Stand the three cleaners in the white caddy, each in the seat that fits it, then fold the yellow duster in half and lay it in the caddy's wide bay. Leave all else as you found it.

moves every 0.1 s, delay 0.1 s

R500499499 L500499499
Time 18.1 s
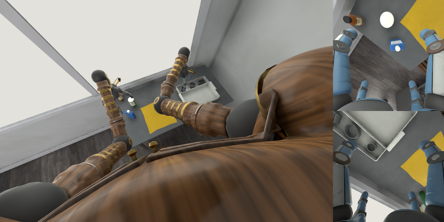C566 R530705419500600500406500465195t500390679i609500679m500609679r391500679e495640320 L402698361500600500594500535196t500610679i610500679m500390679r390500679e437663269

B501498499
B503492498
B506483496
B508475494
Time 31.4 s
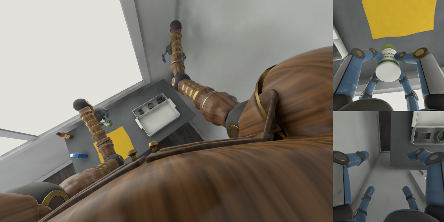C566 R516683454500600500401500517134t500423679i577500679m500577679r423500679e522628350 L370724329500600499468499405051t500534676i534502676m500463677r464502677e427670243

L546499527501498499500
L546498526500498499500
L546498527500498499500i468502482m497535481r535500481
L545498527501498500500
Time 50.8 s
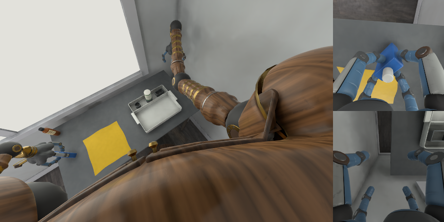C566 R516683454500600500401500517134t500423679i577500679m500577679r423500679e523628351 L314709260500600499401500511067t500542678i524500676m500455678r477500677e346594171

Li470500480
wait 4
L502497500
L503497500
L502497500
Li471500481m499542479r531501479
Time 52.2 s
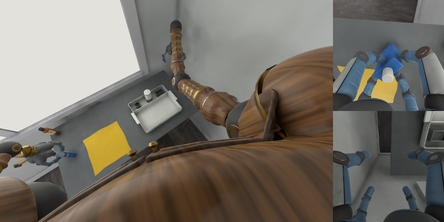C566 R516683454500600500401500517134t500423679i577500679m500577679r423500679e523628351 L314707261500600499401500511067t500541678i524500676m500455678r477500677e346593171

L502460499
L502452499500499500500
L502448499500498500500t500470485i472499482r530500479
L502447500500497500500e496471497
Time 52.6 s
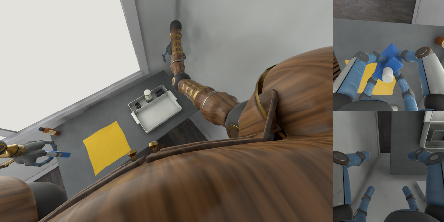C566 R516683454500600500401500517134t500423679i577500679m500577679r423500679e523628351 L314690260499600499401500510067t500541678i524500676m500455678r477500677e345584167

L505449503500496499500e496472498
L518462514500496499500e493482507
L531477525500496499500e490495516
L539489532500496500500e487502524
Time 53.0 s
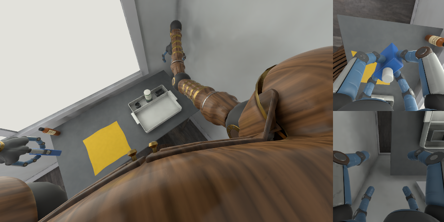C566 R516683454500600500401500517134t500423679i577500679m500577679r423500679e523628351 L317670263500600500400500505067t500541678i524500676m500455678r477499677e344573166

L541496534500496500500e486507528
L542499534500496499500e486511530
L542499533500496499500e486511534
L542498533500496500500
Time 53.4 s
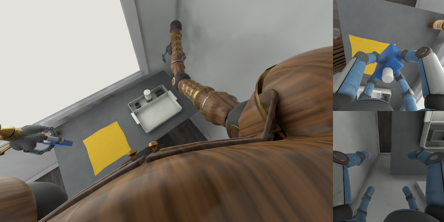C566 R516683454500600500401500517134t500423679i577500679m500577679r423500679e523628351 L334668278500600499400500498067t500541678i524499676m500455678r477499677e339575176

L542498533500496500500t500470485i473499483m498542478r530500480
L542499533501496499500
L542499533501496499500
L542498533501496500500
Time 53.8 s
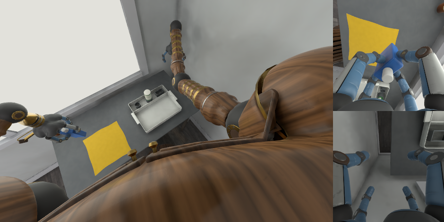C566 R516683454500600500401500517134t500423679i577500679m500577679r423500679e522628351 L353668293500600499400500492067t500541678i524499676m500455678r477499677e334580191

L542498533500496500500e492510550
L542498533500496499500
L542498534501496499500
L541498533501496500500
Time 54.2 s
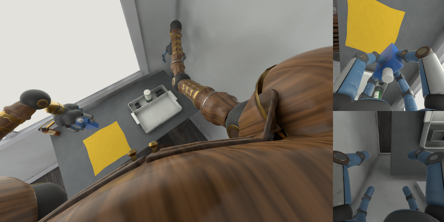C566 R516683454500600500401500517134t500423679i577500679m500577679r423500679e522628350 L371668307500600499401500485067t500541678i524499676m500455678r477499677e331586212

L541498533500496500500i474499484m499543477r529500481
L542498533500496500500
L542498533501497500500
L542498532501497500500e513509555
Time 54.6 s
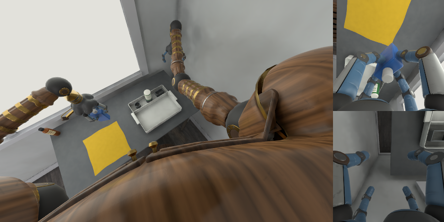C566 R516683454500600500401500517134t500423679i577500679m500577679r423500679e522628350 L388668322500600499402500479067t500541678i524499676m500455678r477499677e332592235

L542498533501496500500e515506555
L542499533501496499500
L541498533501496499500
L541498532501496500500
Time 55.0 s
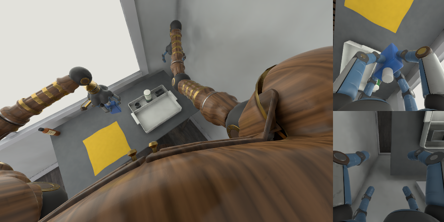C566 R516683453500600500401500517134t500423679i577500679m500577679r423500679e522628350 L406668337500600500404500473067t500541678i524499676m500455678r477499677e339595258

L542498532501496500500t500469484i474499485r529500482
L542498533501496500500e529502549
L541498533501496500500e530500547
L541498533501496500500e532501544
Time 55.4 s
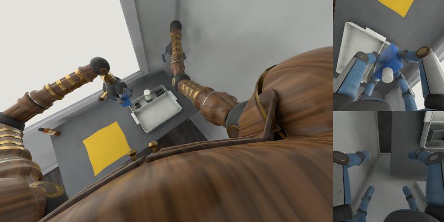C566 R516683453500600500401500517134t500423679i577500679m500577679r423500679e522628349 L424668352500600500406500467067t500541678i524499676m500455678r476499677e350598279

L541499532501496500500e534502541
L540498532501496500500e536500539
L540498532501496499500e538500537
L540498533501496499500i475499486m499543476r528499482e539498535
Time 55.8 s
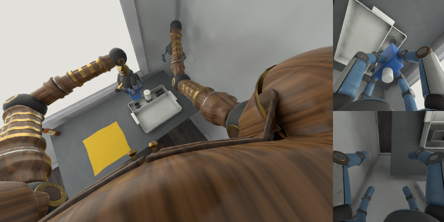C566 R516683453500600500401500517134t500423679i577500679m500577679r423500679e522628349 L442668367500600499408499461067t500541678i524499676m500455678r476499677e365598297

L540499532502496500500e541497534
L540498533502496500500e543496532
L540498533502496500500e545495530
L539497533502495500500e546494527
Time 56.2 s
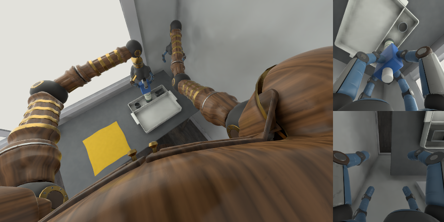C566 R516683453500600500401500517134t500423679i577500679m500577679r423500679e522628349 L460668382500600499411499455067t500541678i524499676m500455678r476499677e383596312

L538499532502496500500e548495525
L536506530502496499500e548497522
L531517526502496499500
L517531516502496500500
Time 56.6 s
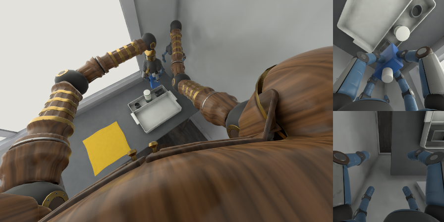C566 R516683453500600500401500517134t500423679i577500679m500577679r423500679e521628349 L478669396500600499414499449067t500541678i524499676m500455678r476499677e403594323

L504542505502496500500
L498540500502496499500
L496531498502497500500e507513497
L497521498i476498486m498544475r527500483
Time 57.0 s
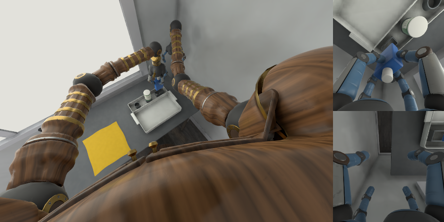C566 R515683453500600500401500517134t500423679i577500679m500577679r423500679e521628349 L483686400500600499417500444067t500541678i524499676m500454678r476499677e413602323

L499512499
L499504499
hold
hold
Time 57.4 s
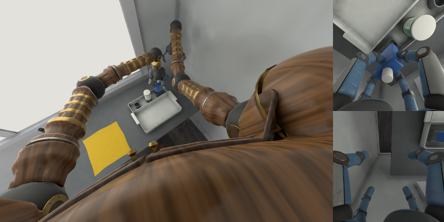C566 R515683453500600500401500517134t500423679i577500679m500577679r423500679e521628349 L483693401500600500418500443067t500541678i524499676m500455678r476499677e414604323

hold
hold
L499499498
L498499497
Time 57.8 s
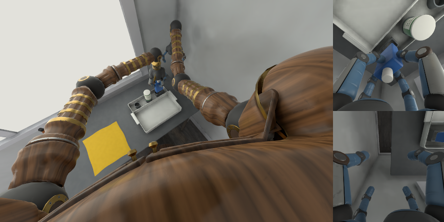C566 R515683453500600500401500517134t500423679i577500679m500577679r423500679e521628349 L482693401500600501418500443067t500541678i524499676m500455678r476499677e414604322

Lt500468483i477499487m499544475r527499484
hold
hold
L499499498499499500500
L499501498
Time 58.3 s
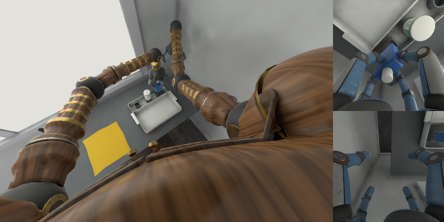C566 R515683453500600500401500517134t500423679i577500679m500577679r423500679e521628349 L482693400500600501418500443067t500541678i524499676m500454678r476499677e414604322

L499502498499500499500
L499502498
L499502498
L499502498500501499500
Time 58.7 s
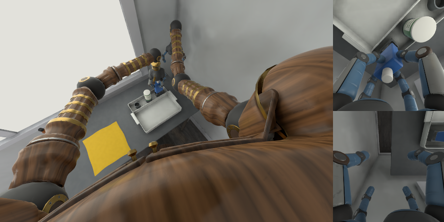C566 R515683453500600500401500517134t500423679i577500679m500577679r423500679e521628349 L482695400500600499418500443067t500541678i524499676m500454678r476499677e414605322

L499502498499501499500
L499502498i477499488m499545474r526499484
L499502498
L499503498
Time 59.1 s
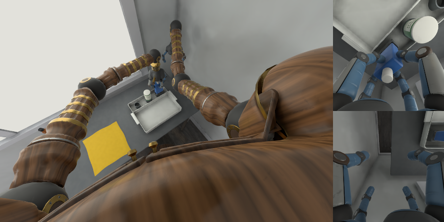C566 R515683453500600500401500517134t500423679i577500679m500577679r423500679e521628349 L482696400501600498418500443067t500541678i524499676m500454678r476499677e415606322

L499503498
L500503498
L500504499
L500504499
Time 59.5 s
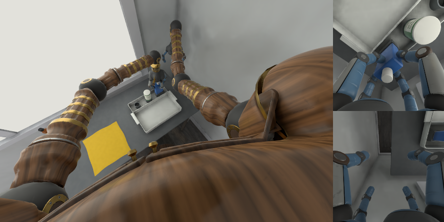C566 R515683453500600500401500517134t500423679i577500679m500577679r423500679e521628349 L482699400501600498418500443067t500541678i524499677m500454678r476499677e416607321

L499503498
L499503498
L499504498i478498488m499545473r525499485
L499504498
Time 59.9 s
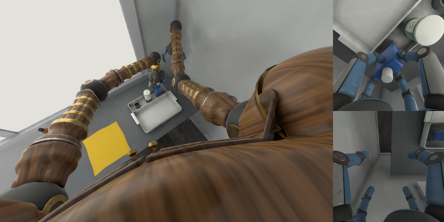C566 R515683453500600500401500517134t500423679i577500679m500577679r423500679e521628349 L482701400501600498418500443067t500541678i524499677m500454678r476499677e416608321

L499503499
L499503499
L500503498
L500503498
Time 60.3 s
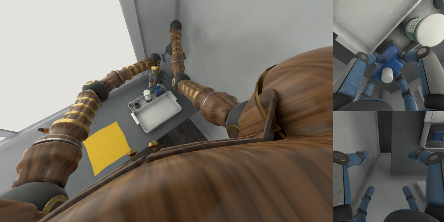C566 R515683453500600500401500517134t500423679i577500679m500577679r423500679e521628349 L481704400501600498418500443067t500541678i524499677m500454678r476499677e417609321

L500503498
L499504498
L500504498
L500503498
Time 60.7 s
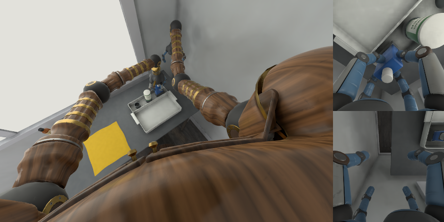C566 R515683453500600500401500517134t500423679i577500679m500577679r423500679e521628349 L481706400501600498418500443067t500541678i524499677m500454678r476499677e418610320

L499503498e506498502
L499502499r525498486
L499501499
hold
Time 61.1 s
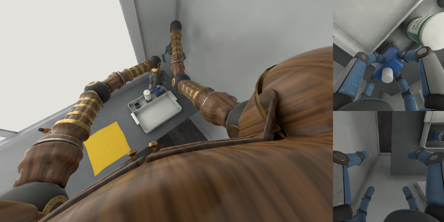C566 R515683453500600500401500517134t500423679i577500679m500577679r423500679e521628349 L482708400501600498418500443067t500541678i524499677m500454677r476499677e419610321

hold
L499498499
hold
hold
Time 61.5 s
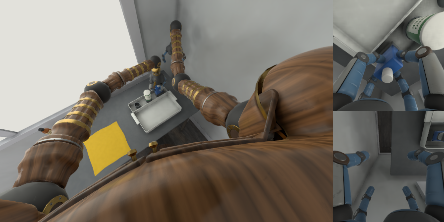C566 R515683453500600500401500517134t500423679i577500679m500577679r423500679e521628349 L481708400501600498418500443067t500540678i524499677m500454677r476499677e419610321

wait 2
L500499498t500483493i489499495m500525490r513499494
Lt500501500i499500500m500501500r501500500
Li501500500m500499500r499500500
Lt500501500i501500500m500499500r499500500
Lt500501500i502500500m500499500r499500500
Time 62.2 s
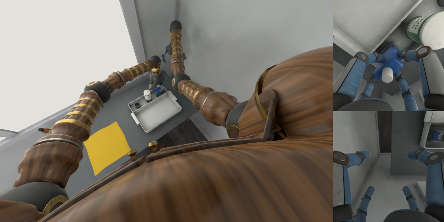C566 R515683453500600500401500517134t500423679i577500679m500577679r423500679e521628349 L482708400501600498418500443072t500543678i525499677m500452678r474499678e419610321

Lt500502500i502500500m500498500r498500500
Lt500509500i515500500m500491500r485500500
Lt500512500i522501501m500489500r476501500
L499499498t500508501i521501502m500492501r479501501
Lt500501500i513501501m500498501
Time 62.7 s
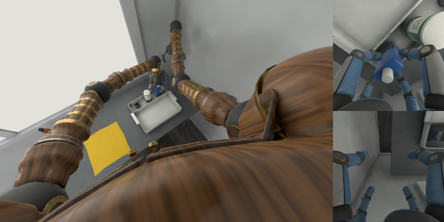C566 R515683453500600500401500517134t500423679i577500679m500577679r423500679e521628349 L482708400501600498418500443087t500551678i537499677m500445678r462499678e419610321

L499493498t500503501i510501501m500496501r491500501
L499483498t500503500i508500500r492500500
L499471498t500503500m500498500
L499459498i504500500m500501500
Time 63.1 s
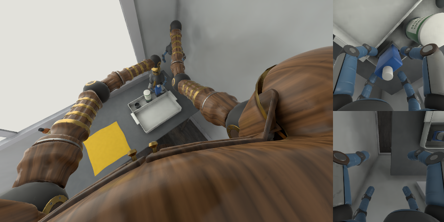C566 R515683453500600500401500517134t500423679i577500679m500577679r423500679e521628349 L481705400501600498418500443097t500556679i553500679m500440679r447500679e417609321

L491457495m500503500e482482503
L476465487m500504500e470486498
L462478481t500494500i494500500m500505500r505500500e460495489
L454491477t500489500i489500500m500510500r511500500e457503482
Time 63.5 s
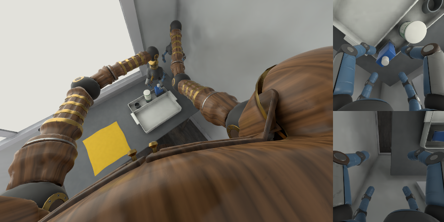C566 R515683453500600500401500517134t500423679i577500679m500577679r423500679e521628349 L477689397501600499418500443096t500557679i556500679m500441679r443500679e406603321

L450498476499499500500t500499500i498500500m500502499r501500500e458506478
L450500476499498500500t500492498i488500497m500514497r512500498e459505476
L451500476499497500500t500497500i498500500m500503500r502500500e461505474
L451500475499496500500i497500500m500504500r504500500e463505472
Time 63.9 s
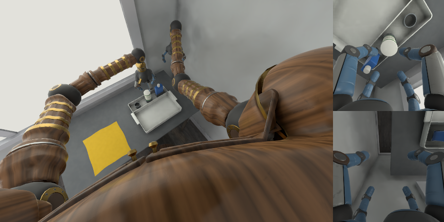C566 R516683453500600500401500517134t500423679i577500679m500577679r423500679e522628349 L457686388501600499418501442082t500550679i549500678m500449678r450500678e386605311

L450500475499495500500t500498500i496500500m500504500r504500500e465504471
L450500475499494500500t500486495i479500493m500521493r521500493e467503470
L450499476499494500500t500498500i499500500m500501500r501500500e469502470
L451499476499494501500t500504502i506500502m500496502r495500502
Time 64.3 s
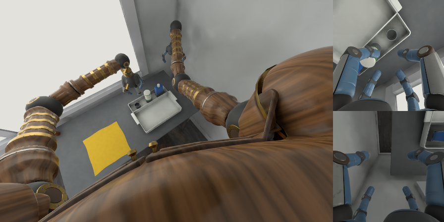C566 R516684453500600500401500517134t500423679i577500679m500577679r423500679e522628349 L435686378502600499423501436064t500542677i540500677m500459677r460500677e369607296

L451500476499494501500t500508503
L452500477499495500500
L452499477499495500500e476498467
L452499476500494501500e478496468
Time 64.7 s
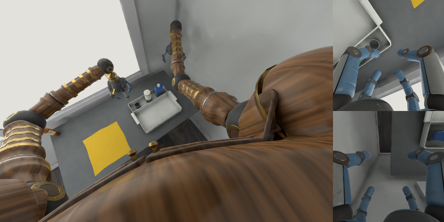C566 R516683453500600500401500517134t500423679i577500679m500577679r423500679e522628349 L413686368502600499429501430071t500545679i545500679m500455679r455500679e356608280

L452499476500494501500e480497467
L452499476499495500500e483498468
L452500476499495500500e485497470
L452500477500494501500e486496469
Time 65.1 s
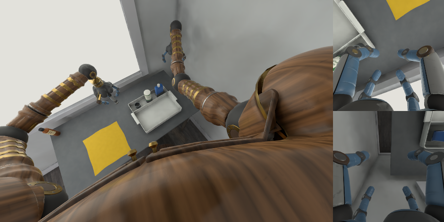C566 R516683453500600500401500517134t500423679i577500679m500577679r423500679e522628350 L392686358502600499435501424071t500546679i545500679m500455679r455500679e346607264

L453499477500494501500e488496470
L453498476500494500500e489495471
L453499476500494500500
L453499477500494501500
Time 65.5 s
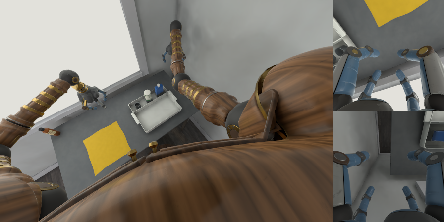C566 R516683453500600500401500517134t500423679i577500679m500577679r423500679e522628350 L370686348502600500442501419071t500546679i545500679m500455679r455500679e340605248

L453499477499495501500
L452499477499495501500e494494478
L452499477500494501500e495494478
L453498476500494501500e496494480
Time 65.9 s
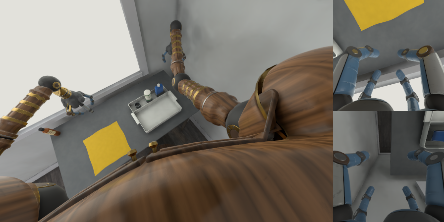C566 R516683454500600500401500517134t500423679i577500679m500577679r423500679e522628350 L349686338501600500449500414071t500546679i545500679m500455679r455500679e337603235

L454498476500494500500e497494482
L453499477500494500500e497495485
L453499477500495501500e498496487
L453498477500495501500e498495489
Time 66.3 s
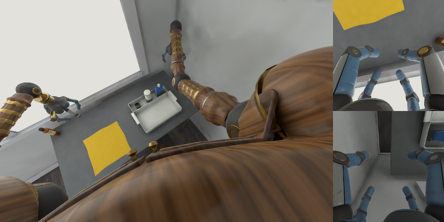C566 R516683454500600500401500517134t500423679i577500679m500577679r423500679e522628350 L327686328502600500457501410071t500546679i545500679m500455679r455500679e335601225

L453498477500494501500e498494491
L453499476500494501500e498495494
L453499476500494501500e499496497
L453498476500494501500e499496499
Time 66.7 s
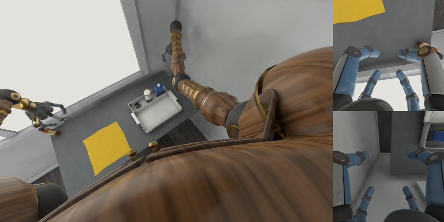C566 R516683454500600500401500517134t500423679i577500679m500577679r423500679e523628350 L306686318501600500465500406071t500546679i545500679m500455679r455500679e334598219

L454498477500495501500e498495503
L453498477500495501500e498495506
L456499479500494502500e499497508
L464502482500494502500e499498510
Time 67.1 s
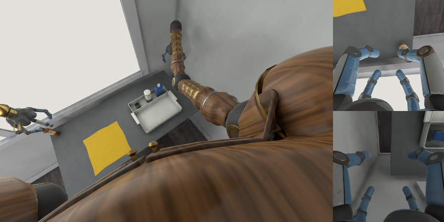C566 R516683454500600500401500517134t500423679i577500679m500577679r423500679e523628350 L284686308501600500473500404071t500546679i545500679m500455679r455500679e334596218

L475505487500494501500e500500511
L485508491500494501500
L494508496500496501500
hold
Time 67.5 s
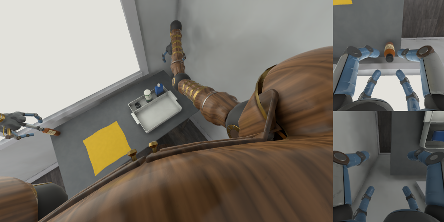C566 R516683454500600500401500517134t500423679i577500679m500577679r423500679e523628350 L271689302501600500482500402071t500546679i545500679m500455679r455500679e334596220

L502499499
hold
L502499499500500501500
hold
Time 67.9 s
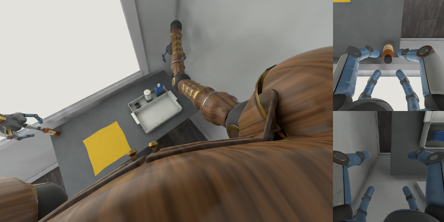C566 R516683454500600500401500517134t500423679i577500679m500577679r423500679e523628350 L271690302500600500483500401071t500546679i545500679m500455679r455500679e334597220

hold
L501498500
L501499500t500497500i497500500m500503500r503500500
L502506501t500495500i495500500m500505500r505500500
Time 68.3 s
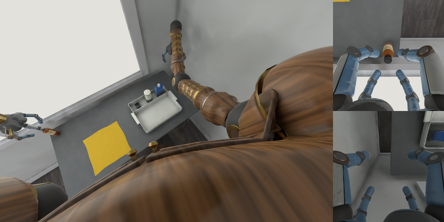C566 R516683454500600500401500517134t500423679i577500679m500577679r423500679e523628350 L271690302500600500483500401071t500545679i545500679m500455679r455500679e334597220

L502515501t500495500
L502523501t500495500i495500500m500505500r505500500
L502528501t500498500i499500500m500501500r501500500
L501528500t500492497i489500496m500511496r511500496
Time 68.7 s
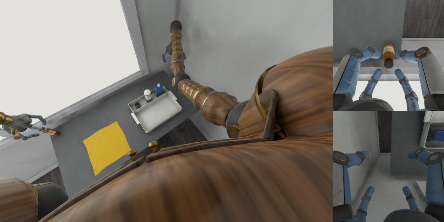C566 R516683454500600500401500517134t500423679i577500679m500577679r423500679e523628350 L271699303500600500483500401059t500539679i540500679m500460679r461500679e335600223

L502526500t500498500i498500500m500502500r502500500e504510519
L502519499t500495498i492500497m500508497r508500497
L502512499t500489495i484500493m500516493r516500493
L502505499t500502501i502500501m500498501r498500501
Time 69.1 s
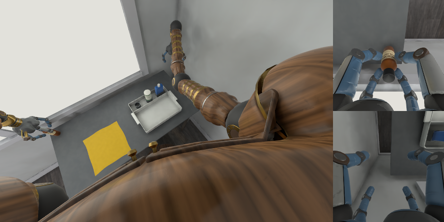C566 R516683454500600500401500517134t500423679i577500679m500577679r423500679e523628350 L271709303500600500483500401048t500534677i533500677m500467677r467500677e337605228

Li507500504
Lt500508504i510500505m500489505r490500505
Lt500500501i502500502m500498502r498500502
Lt500492500i493500500m500507501r507500501
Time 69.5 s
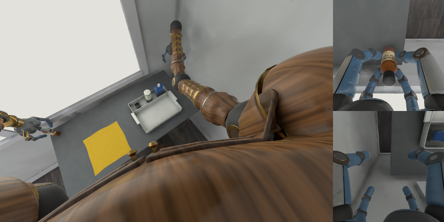C566 R516683454500600500401500517134t500423679i577500679m500577679r423500679e523628350 L271711303500600500483500401055t500537679i537500679m500463679r463500679e337606228

Lt500487500i487500500m500512500r513500500
Lt500493497i489500496m500510496r511500496
Lt500485492i477500488m500523488r523500488
Lt500477485i466500477m500535477r534500477
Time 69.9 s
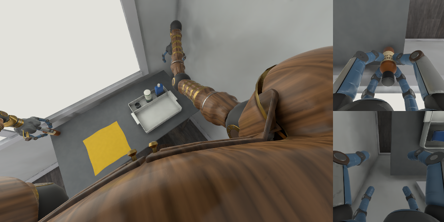C566 R516683454500600500401500517134t500423679i577500679m500577679r423500679e523628350 L271710303500600500483500401038t500529679i529500679m500471679r472500679e337606228

Lt500475485i464500476m500536477r537500476
hold
Lm501535477
hold
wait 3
